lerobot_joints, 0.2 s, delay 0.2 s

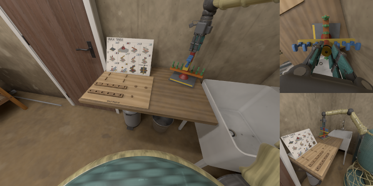R joints 149 35 24 79 -42 -82 157, 798 -427 255, 1 0 -100, 58 -81 0, 27. Torso joints 464. Base. Camera 133 -6 477, 72 -4 -69, -6 -100 0
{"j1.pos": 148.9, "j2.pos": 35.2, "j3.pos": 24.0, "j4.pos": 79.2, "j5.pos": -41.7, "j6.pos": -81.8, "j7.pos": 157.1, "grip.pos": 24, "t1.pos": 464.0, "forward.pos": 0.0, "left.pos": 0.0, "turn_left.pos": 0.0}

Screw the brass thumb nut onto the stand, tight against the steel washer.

{"j1.pos": 148.7, "j2.pos": 35.1, "j3.pos": 24.1, "j4.pos": 78.8, "j5.pos": -41.5, "j6.pos": -82.4, "j7.pos": 156.7, "grip.pos": 37, "t1.pos": 464.1, "forward.pos": 0.0, "left.pos": 0.1, "turn_left.pos": 0.0}
